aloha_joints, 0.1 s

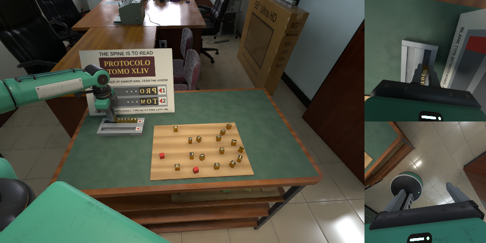R joints 154 79 -131 123 -69 103 -138, 404 -413 325, 0 0 -100, 0 -100 0, 110. L joints 74 79 -88 93 86 -77 -50, 520 568 51, 0 0 -100, 90 43 -1, 17. Torso joints 559. Base. Head 25 45. Camera 127 35 602, 64 30 -71, 42 -91 0
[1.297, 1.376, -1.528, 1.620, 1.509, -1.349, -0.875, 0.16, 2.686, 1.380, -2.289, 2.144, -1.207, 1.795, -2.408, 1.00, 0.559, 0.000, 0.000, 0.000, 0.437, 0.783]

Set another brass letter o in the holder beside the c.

[1.280, 1.369, -1.532, 1.615, 1.504, -1.325, -0.871, 0.10, 2.687, 1.381, -2.288, 2.145, -1.207, 1.796, -2.408, 1.00, 0.559, 0.000, 0.000, 0.000, 0.436, 0.783]
